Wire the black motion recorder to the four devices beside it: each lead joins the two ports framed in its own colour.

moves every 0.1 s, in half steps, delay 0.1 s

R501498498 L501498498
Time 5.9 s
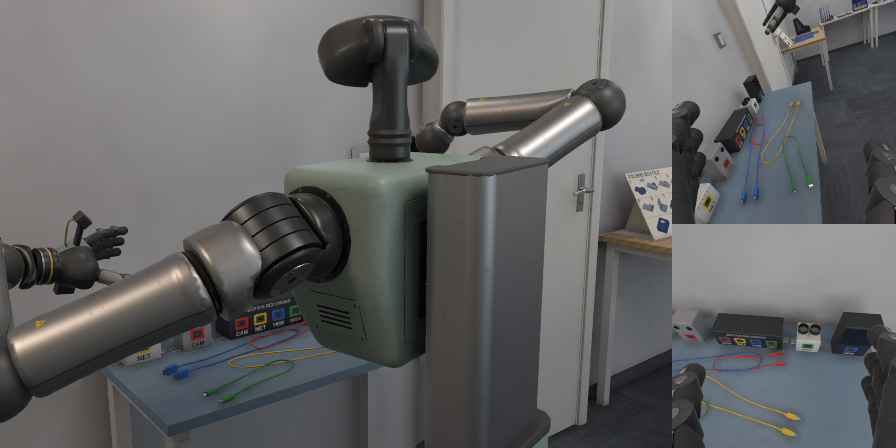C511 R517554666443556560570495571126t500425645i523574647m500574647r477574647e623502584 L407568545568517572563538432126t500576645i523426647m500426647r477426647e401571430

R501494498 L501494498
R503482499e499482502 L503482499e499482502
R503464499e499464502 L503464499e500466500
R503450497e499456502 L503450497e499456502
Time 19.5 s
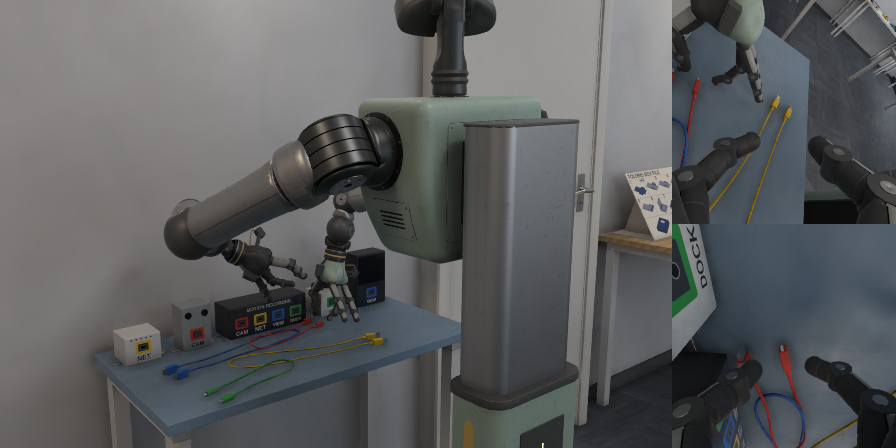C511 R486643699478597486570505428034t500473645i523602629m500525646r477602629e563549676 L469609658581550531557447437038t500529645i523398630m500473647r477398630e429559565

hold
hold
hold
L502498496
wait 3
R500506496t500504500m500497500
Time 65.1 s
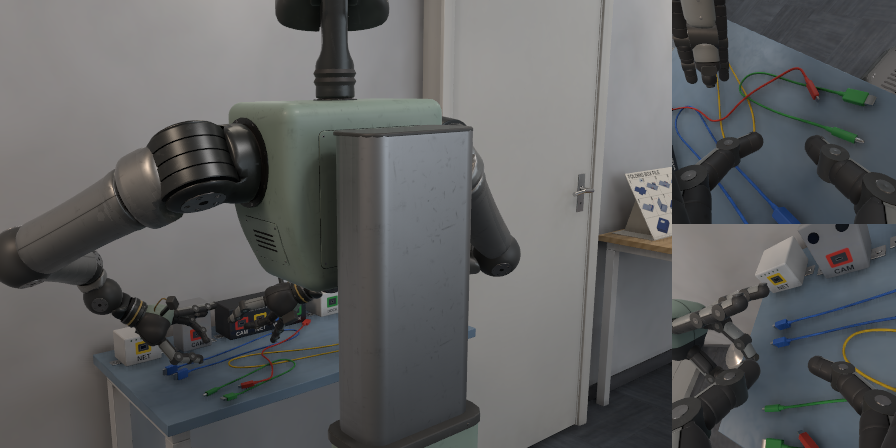C511 R445620619415550519547553571038t500471645i523602629m500527647r477602629e584580609 L424632602575562524491546412033t500526645i523399631m500475647r477398629e373558515

R525494512 L551516490463472507500
R525494512 L551516490463470509500
R523494512 L551516488463472509500
R519496509 L551516490463472507500
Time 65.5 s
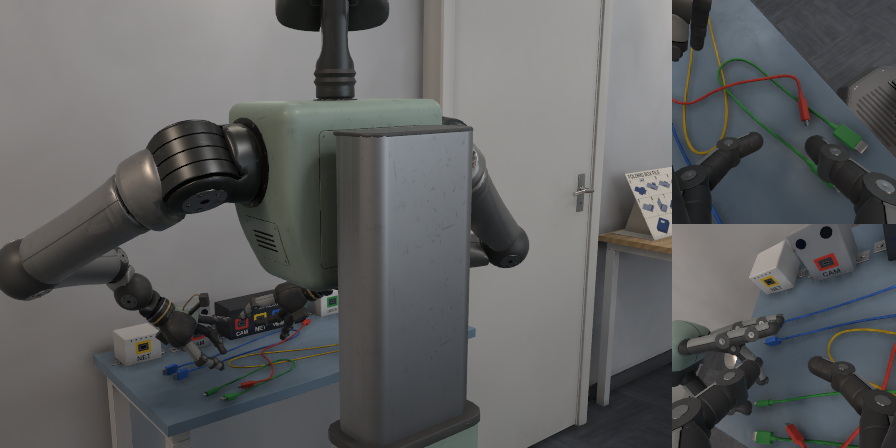C511 R450619622415550519546553571038t500471645i523602629m500527647r477602629e588575610 L434636600566572521509520402033t500526645i523399631m500475647r477398629e376562515

R514498507 L547520492465474507500
L535526493476482504500
L521532494484488503500
L508530497
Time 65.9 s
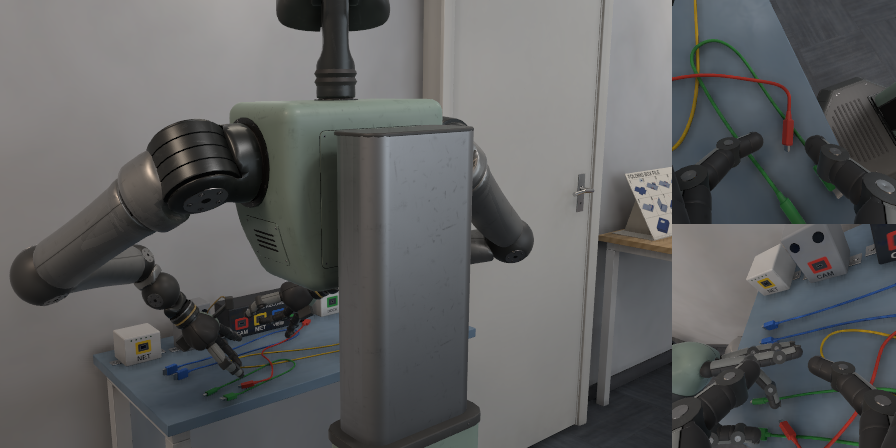C511 R452619623415550519546553571038t500471645i523602629m500527647r477602629e590574611 L442642599560578515523501403033t500526645i523399631m500475647r477398629e380566519

L502522498
L500512498
hold
hold
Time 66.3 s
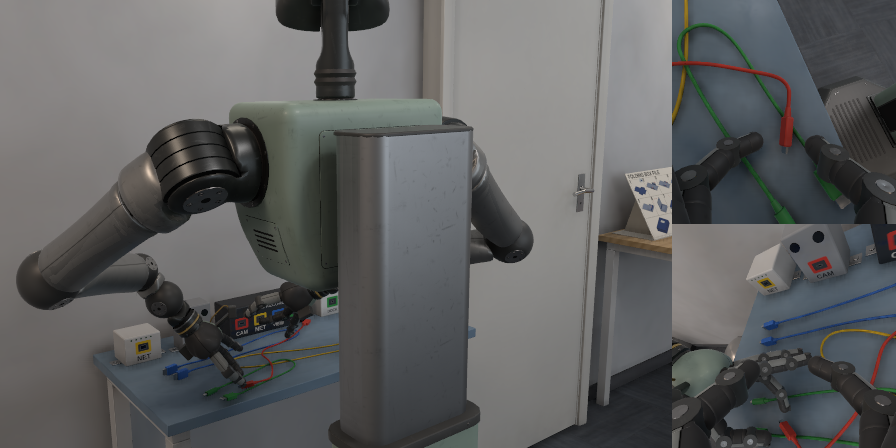C511 R452619623415550519546553571038t500471645i523602629m500527647r477602629e590574611 L442645599560579515523500403033t500526645i523399631m500475647r477398629e381567520

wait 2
R502500496 L498498498
hold
L498498498
hold
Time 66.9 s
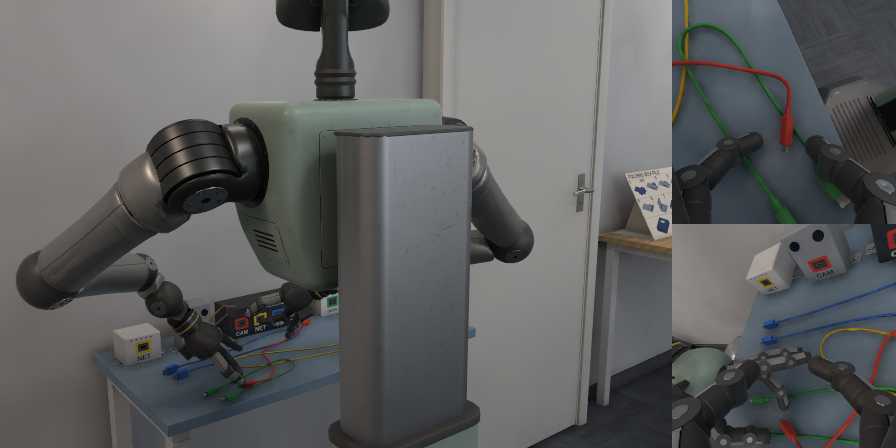C511 R452619623415550519546553571038t500471645i523602629m500527647r477602629e590574610 L442645599560579515523500403033t500526645i523399631m500475647r477398629e381567520

R500498498
hold
L502500498t500496500i500498498m500504500
L506504498t500495500m500505500
L508510499500502500500t500495500m500506500
L508512499t500495500m500506500
L506510500500502502500t500495500m500506500
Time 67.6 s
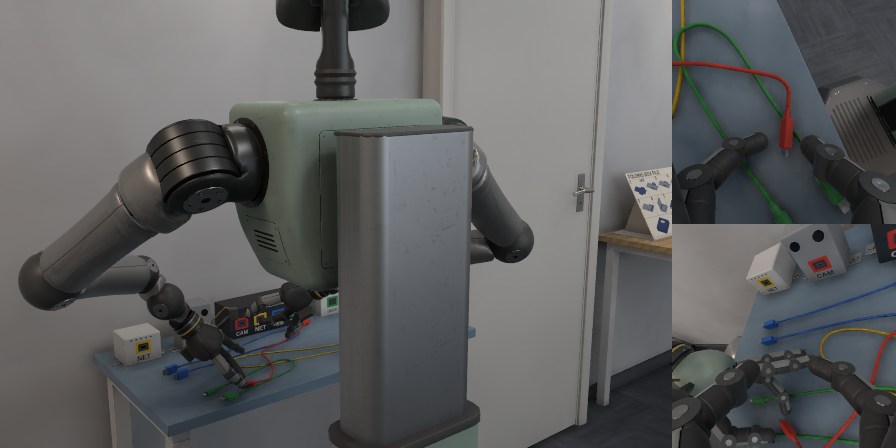C511 R452619623415550519546553571038t500471645i523602629m500527647r477602629e590574610 L443647599560579514523500403023t500521645i523400632m500481647r477398629e382568521

L506510502t500495500m500506500
L504508504t500495500m500506500
L502506504t500495500m500506500
L500504502t500495500m500506500
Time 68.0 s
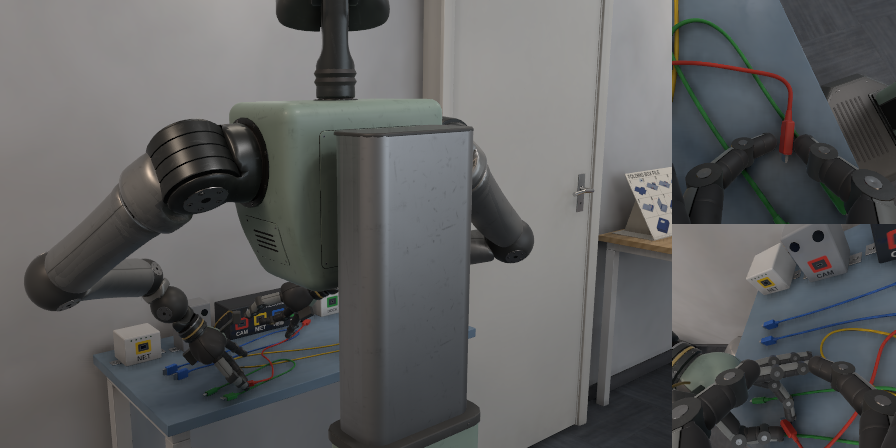C511 R452619623415550519546553571038t500471645i523602629m500527647r477602629e590574610 L444649600560579514522500402011t500517645i523400632m500488647r477398629e383569522

L498504500500500500500t500495500m500506500
Lt500499500m500506500
Lt500492497i500498498m500510495r500500501
Lt500481491i500501500m500526485r500504503
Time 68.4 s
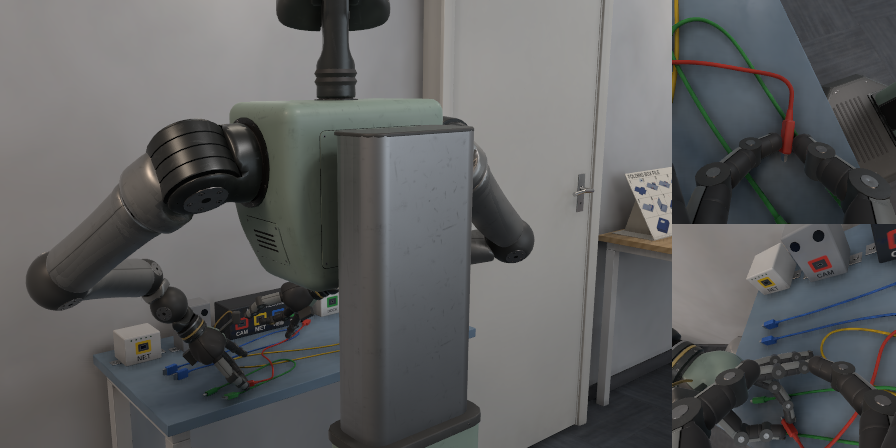C511 R452619623415550519546553571038t500471645i523602629m500527647r477602629e590574610 L444649600560579513522500402006t500516646i523400632m500493647r477398629e383569523

L500504500t500471485i500503503m500537473r500506505
Lt500470483i500505504m500538471r500506505
Lt500471484i500505504r500506505
L498500500i500505504r500506505
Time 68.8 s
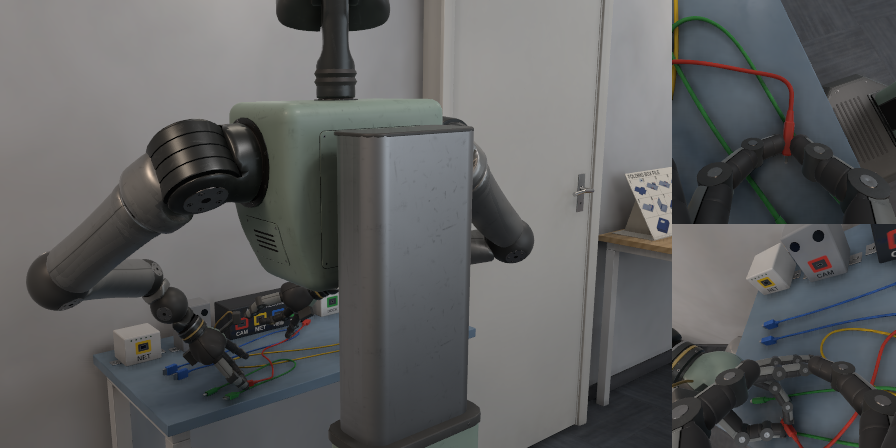C511 R452619623415550519546553571038t500471645i523602629m500527647r477602629e590574610 L444649600560579513522500402001t500513644i523406636m500494646r477403634e383569523

Li500505503r500507505
L500498498
Li500503502r500507504
L502492496i500505503r500507504
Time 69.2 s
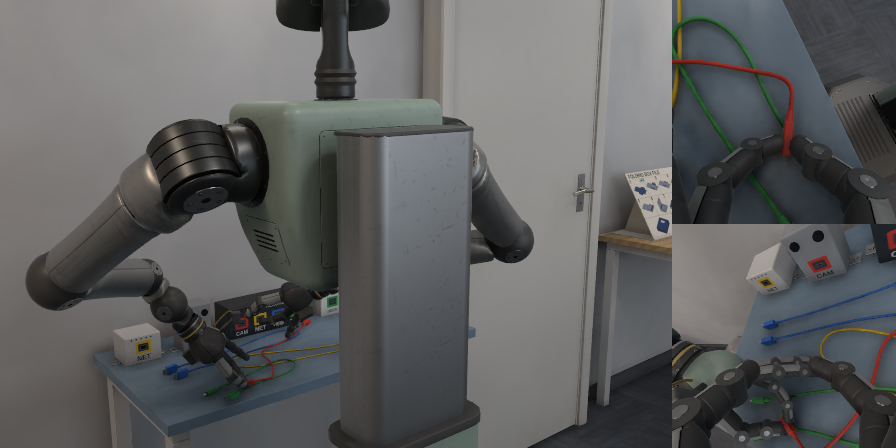C511 R452619623415550519546553571038t500471645i523602629m500527647r477602629e590574610 L443649600560579514522501402001t500513644i523411640m500494646r477408637e383569523

L500484496
L500470498r500507504
L498456500500502500500i500503501r500507504
L496450504508506499500i500503501r500507504e482476499
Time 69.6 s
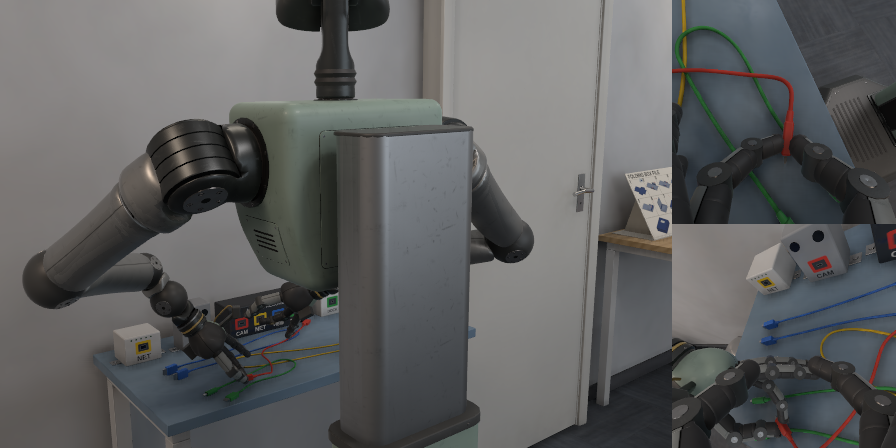C511 R452619623415550519546553571038t500471645i523602629m500527647r477602629e590574610 L443643600560579513521501402001t500513644i523416643m500494646r477416642e381567522

L489456509518512499500i500503501r500507503
L485468513528518498500i500504502
L483480517534520499500
R498498496 L481488519538522499500
